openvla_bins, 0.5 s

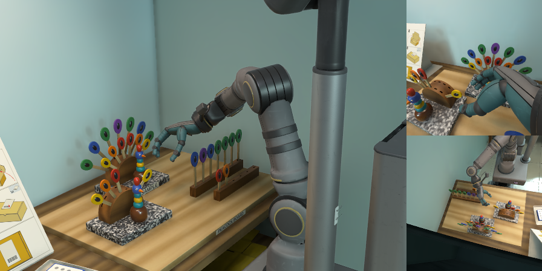R -100 50 1460, -42 87 -24, -77 -21 60, 46, tips 12 10 105, 18 69 105, 3 69 105. Base. Camera 717, -2 -94 -35

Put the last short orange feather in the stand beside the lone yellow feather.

196 110 135 183 137 84 146 128 128 128 128 128 128 128 128 128 128 128 128
